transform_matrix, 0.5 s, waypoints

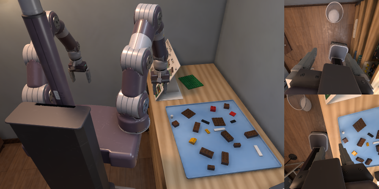R 385 -269 211, 1 1 -100, 21 -98 -1, 46. L 477 226 196, 0 0 -100, 0 -100 0, 94. Base. Camera -501 -326 886, 78 14 -62, 14 -99 -4
right matrix: 0.977 0.213 0.007 0.385 0.213 -0.977 0.007 -0.269 0.008 -0.005 -1.000 0.211; gripper: 0.046
left matrix: 1.000 0.000 -0.002 0.477 0.000 -1.000 0.000 0.226 -0.002 0.000 -1.000 0.196; gripper: 0.094
base: 0.000 0.000 0.000

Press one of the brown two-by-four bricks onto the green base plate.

right matrix: 0.728 0.686 0.001 0.261 0.686 -0.728 0.002 -0.412 0.002 -0.001 -1.000 0.135
left matrix: 1.000 0.000 -0.001 0.477 0.000 -1.000 0.000 0.226 -0.001 0.000 -1.000 0.196
